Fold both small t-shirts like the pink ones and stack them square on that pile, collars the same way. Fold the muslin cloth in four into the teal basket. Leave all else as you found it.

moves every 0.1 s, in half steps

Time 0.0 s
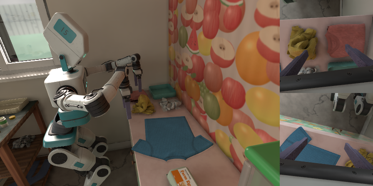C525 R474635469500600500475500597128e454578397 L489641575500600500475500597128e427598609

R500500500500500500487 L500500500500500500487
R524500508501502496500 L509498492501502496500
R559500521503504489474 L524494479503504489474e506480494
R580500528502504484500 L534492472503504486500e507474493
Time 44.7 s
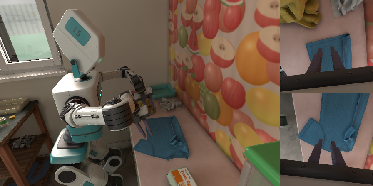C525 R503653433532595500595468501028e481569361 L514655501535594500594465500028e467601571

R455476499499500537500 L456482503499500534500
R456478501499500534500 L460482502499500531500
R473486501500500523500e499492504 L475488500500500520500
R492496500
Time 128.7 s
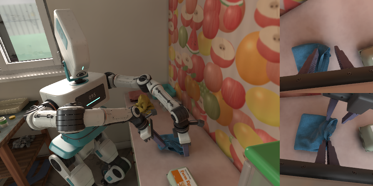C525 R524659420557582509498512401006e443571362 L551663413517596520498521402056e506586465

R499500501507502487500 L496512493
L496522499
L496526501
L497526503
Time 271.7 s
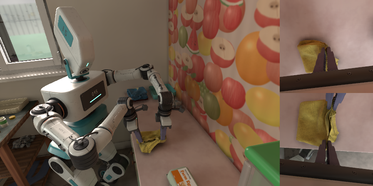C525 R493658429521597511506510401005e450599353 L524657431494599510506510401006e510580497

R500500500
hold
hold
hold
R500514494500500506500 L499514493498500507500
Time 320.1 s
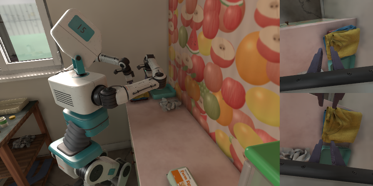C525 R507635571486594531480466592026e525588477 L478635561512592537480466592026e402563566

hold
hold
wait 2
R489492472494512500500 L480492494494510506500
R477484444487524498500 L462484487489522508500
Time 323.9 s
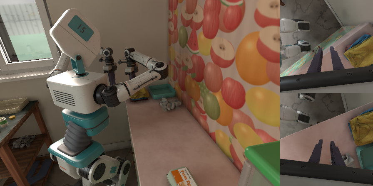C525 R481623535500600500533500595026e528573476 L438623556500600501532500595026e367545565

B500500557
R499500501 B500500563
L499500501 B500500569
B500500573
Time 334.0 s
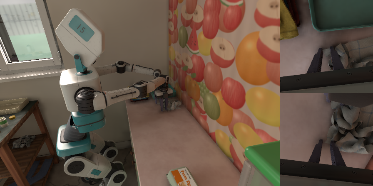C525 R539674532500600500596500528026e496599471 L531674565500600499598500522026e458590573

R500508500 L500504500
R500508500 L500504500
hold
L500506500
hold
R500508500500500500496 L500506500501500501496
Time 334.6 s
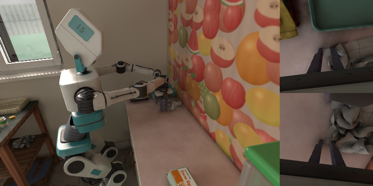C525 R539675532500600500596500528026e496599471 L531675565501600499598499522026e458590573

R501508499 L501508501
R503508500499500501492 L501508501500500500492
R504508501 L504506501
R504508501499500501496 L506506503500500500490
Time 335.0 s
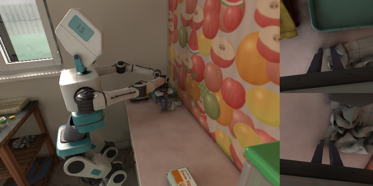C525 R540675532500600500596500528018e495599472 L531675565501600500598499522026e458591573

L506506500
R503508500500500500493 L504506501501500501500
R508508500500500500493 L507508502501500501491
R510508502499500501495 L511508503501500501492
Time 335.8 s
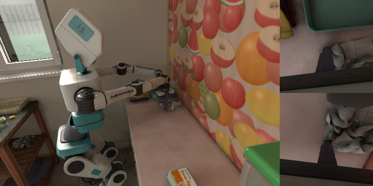C525 R542675533500600500596500528000e490600479 L534675565501600500598499522000e460593569

hold
hold
hold
R501492499501500496512 L500492503500502497512
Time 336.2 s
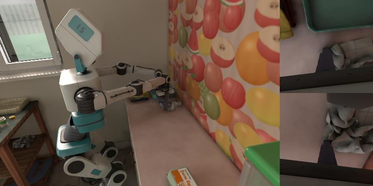C525 R542675533501600500596499528000e490600479 L534674565501600500598499521000e460593569

R501476499502502490519 L500476503502502493519
R501468496503502492500 L500466503503500492500
R501468499503500494526 L499468501502500493526
R504472499501500496500 L500472503500500494500
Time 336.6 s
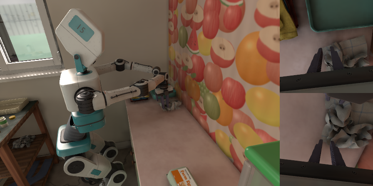C525 R542668533507600502596493528026e498596468 L534668566507600501598493521026e456586576

R503474497501500496500 L500474503501500496500
R501482496500500497500 L500482503
hold
hold
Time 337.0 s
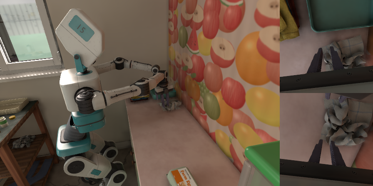C525 R543665532509600502596491527026e499593466 L534665566509600502597491521026e455584577

hold
R499510501 L499508499497494503500
R500516503500502503497 L496516499497488506500
R501520501 L494520497498486507500
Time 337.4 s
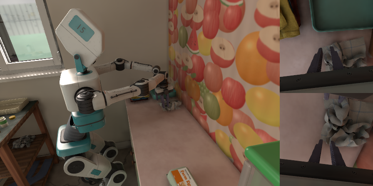C525 R543667533508600502596492527026e499594467 L533667566506600501596494527026e456585576

R500518503500502503500 L496520499498488507500
R501520501 L497522500499492504500
R501520501 L499522499
R500520503 L501522499
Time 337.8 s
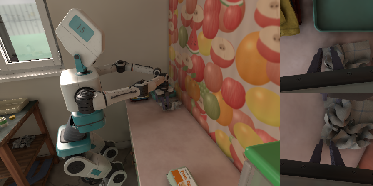C525 R543672533507600502596493526023e498597469 L533672566503600500595497531026e457589574

R499518501 L501522499
R500512500
L500502500
hold
L500500500500500500497
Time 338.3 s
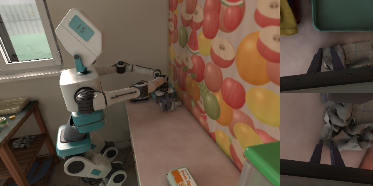C525 R543674533507600502596493526023e497598469 L533674565503600500595497531026e458591573

hold
R496502499 L500502503501500501500
R494504497 L499502504
L499502504
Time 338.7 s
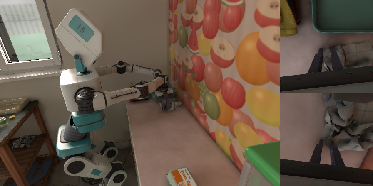C525 R542674533507600502596493526023e498598468 L533674566502600501595497531023e458591573

L500500503500500500503
hold
hold
hold
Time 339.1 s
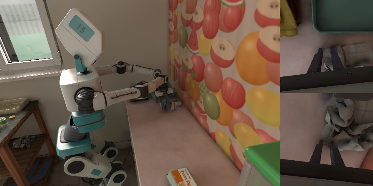C525 R542674533507600502596493526023e498598468 L533674566502600501595497531026e458591573

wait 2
R500502500 L500502500
R500504500 L500504500
R500506500 L500504500
R500506500 L500504500
R500508500
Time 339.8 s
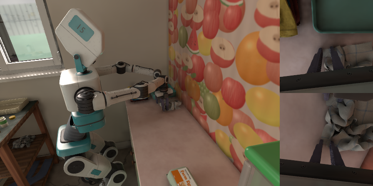C525 R542675533507600502596493526023e498599468 L533675566503600501595497531026e458592573

L500506500
hold
hold
R500508500500498500497 L500508500500500500497
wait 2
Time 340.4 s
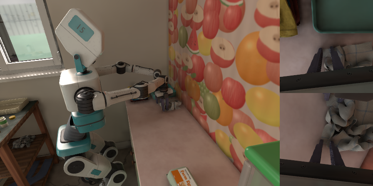C525 R542675533507600502596493527023e498599468 L533675566502600501595497531023e458592573

hold
L500506500
hold
hold
L500508500
hold
hold
hold
hold
L500506500
hold
L500508500
hold
hold
hold
hold
hold
hold
hold
hold
L500506500
hold
L500508500
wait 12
L500506500
hold
L500508500
hold
hold
hold
hold
R503510500
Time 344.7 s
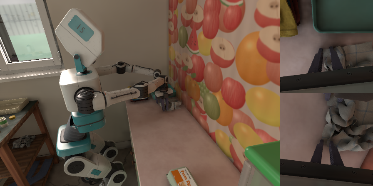C525 R542675533507600502596493527020e498599468 L533675566503600501595497531023e458592573

hold
R500508500
hold
hold
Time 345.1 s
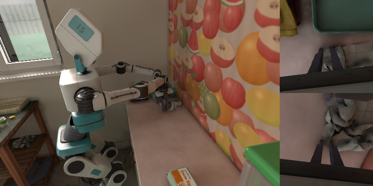C525 R542675533507600502596493527020e498599468 L533675566503600501595497531023e458592573

R503508500499500499497 L500508500500500500497
hold
hold
R503510500500502500508
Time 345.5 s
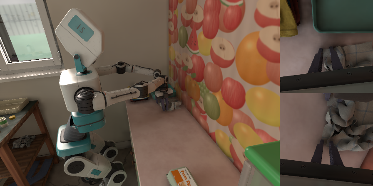C525 R542675533507600502596493527017e497599469 L532675566503600501595497531020e458592573

L500506500500500500497
R501508501500500500500
R500508500500500500497 L503508500500500500497
hold
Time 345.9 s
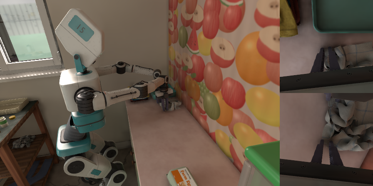C525 R542675533507600502596493526018e497599469 L533675566503600501595497531014e458592573

R503508500 L500508500
hold
hold
hold
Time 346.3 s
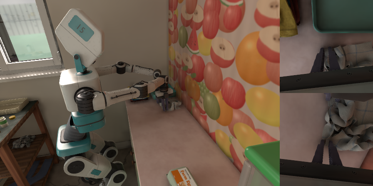C525 R542675533507600502596493526015e497599469 L533675566503600501595497531014e458592573

R501508501500500500497 L500508500500500500497
L500508500500500500496
L500508500500500500509
hold
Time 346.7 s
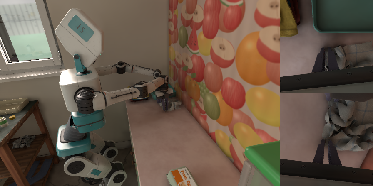C525 R542675533506600502596493526013e497599469 L533675566503600501595497531010e458592573

hold
hold
R503506500500500500494 L500508500499500501493
R506506500500500500494 L500508500499500501493
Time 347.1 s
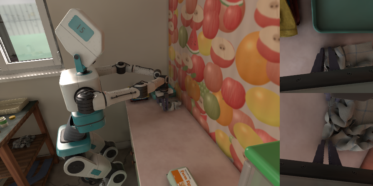C525 R543675533506600502596493526013e497599470 L533675566502600501595498531012e458592573

R506508500500500500494 L500508500500500500493
L500508500500500500495
hold
hold
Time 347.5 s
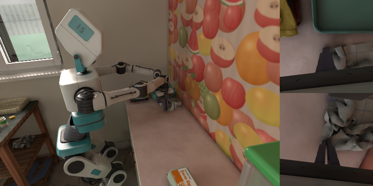C525 R543674533507600502596493526007e497599470 L532675566502600501595498531000e458592573

R501508501
hold
hold
hold
L492508500
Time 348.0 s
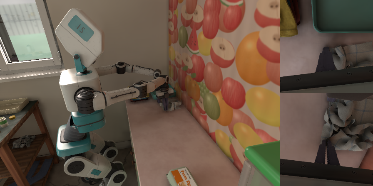C525 R543674533507600502596493526007e496599470 L532675566502600501595498531000e458592573

L483508500
L477508500501500501500
L476508501
L476508501500500503500
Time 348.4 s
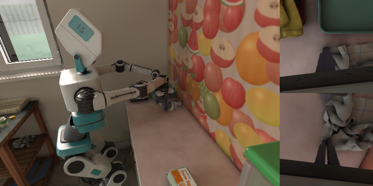C525 R543674533507600502596493526007e496599470 L529675566503600501595497531000e455589578

L476508498
L476508498
L476508498
L476508498500500503500
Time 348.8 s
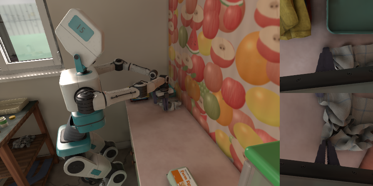C525 R543674533507600502596493526007e496599470 L524675565502600501595498531000e453587583

L477506500
L487496501499500504500
L499484501499500504510
L507482499
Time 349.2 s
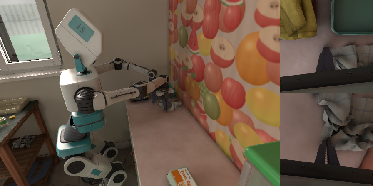C525 R543674533507600502596493526007e496599470 L521673565500600500595500531000e451586584

L511486500500500500519
L513490502
L511492500500500500514
L513492499
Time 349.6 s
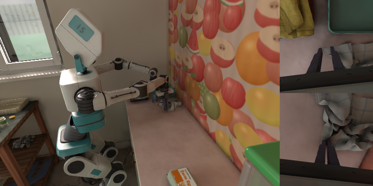C525 R543674533507600502596493526007e496599470 L524670565500600500595500531028e453586582

L513492502
L507496502
hold
hold
hold
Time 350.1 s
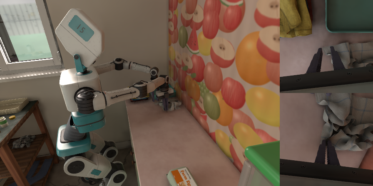C525 R543674533507600502596493526007e496599470 L525669565500600500595500531028e453586581

hold
L501502501
hold
L501502501
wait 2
L511510495499502501500
L520518492499504501500
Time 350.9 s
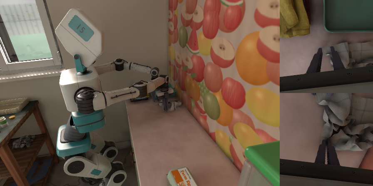C525 R543674533507600502596493526007e496599470 L527671565500600500595501530028e454587580

L514518495
L506514500
L503516500
L501514499e500500497
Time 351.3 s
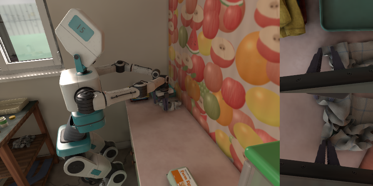C525 R543674533507600502596493526007e496599470 L528674564500600500596501530028e456590577

L500508500
hold
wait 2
L500504500
L500506500
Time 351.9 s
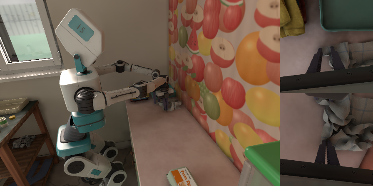C525 R543674533507600502596493526007e496599470 L528675564500600500596500530028e456590577

L501506501
hold
L500506500
hold
L500508500
L500508500500500500497
hold
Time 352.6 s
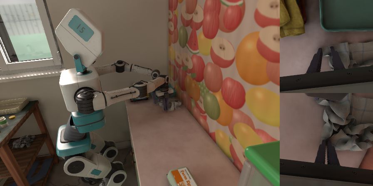C525 R543674533507600502596493526007e496599470 L528675564500600500595500530028e456590577

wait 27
L500510500
L500508500
hold
hold
hold
hold
hold
hold
hold
hold
hold
hold
hold
hold
hold
hold
hold
hold
L500510500
hold
L500508500
L500508500501502501497
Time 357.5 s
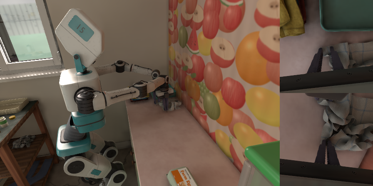C525 R543674533507600502596493526007e496599470 L528675564500600500596500530025e456590577

L500508500500500500497
L500508500499500501497
hold
L500508500500500500497
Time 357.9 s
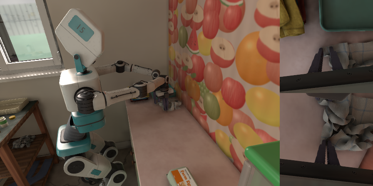C525 R543674533507600502596493526007e496599470 L528675564500600500596500529020e456590576

hold
L500508500501500501497
hold
L500508500499500501497
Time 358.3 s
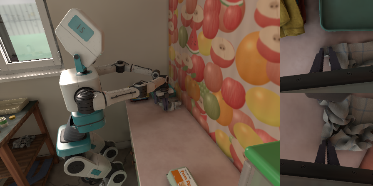C525 R543674533507600502596493526007e496599470 L528675564500600500596500530015e456590576

hold
L500508500500500500497
hold
hold
hold
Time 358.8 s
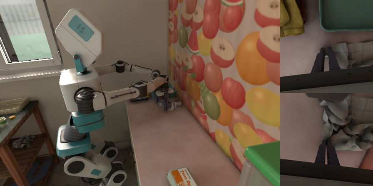C525 R543674533507600502596493526007e496599470 L528675564500600500595500530012e456590577

L497510500499500501494
L497508500499500501494
L499508501501500501495
hold
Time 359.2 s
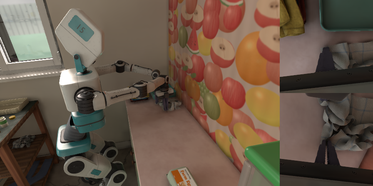C525 R543674533507600502596493526007e496599470 L528675564500600500595500530000e456590577

L500510500
hold
L500508500
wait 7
L501494501
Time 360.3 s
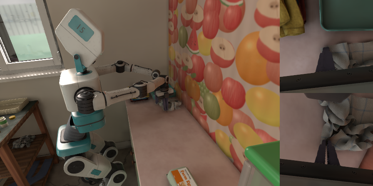C525 R543674533507600502596493526007e496599470 L528675564500600500595500530000e456590576

L501486501
L504478501499500499500
L503478500
L501488501
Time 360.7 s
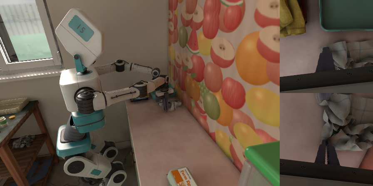C525 R543674533507600502596493526007e496599470 L528671564500600500595500530000e456588577

L500498500499502501500
hold
L503500500500500500500
L503498500500498500530
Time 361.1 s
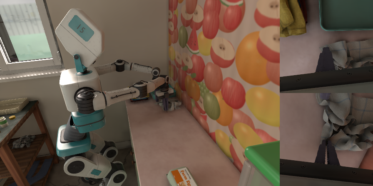C525 R543674533507600502596493526007e496599470 L528670564500600499596500529000e456588577

L507486502500496500500
L511474503503496500540
L510482504503498500533
R499510499497498500490 L510494502500498500523
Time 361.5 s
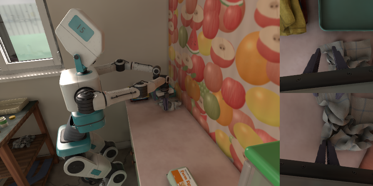C525 R543674533506600504596493526006e497599470 L530666565500600500595500531040e457587575

L507500502
L506504503
R499510499497500497500 L503512500
L500522500
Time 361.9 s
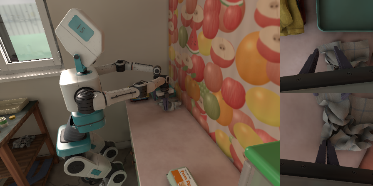C525 R544674533507600503596492526003e497598470 L531667565500600500595500532052e457588574

L500526500
L501526501
L501524501
L501524501
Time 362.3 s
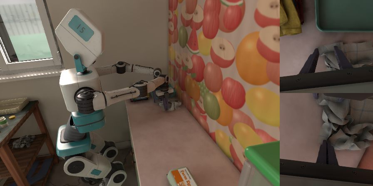C525 R544674533508600502596492526002e497598470 L531672565500600500595500532052e458592573

L500516500
hold
hold
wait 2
L501502501
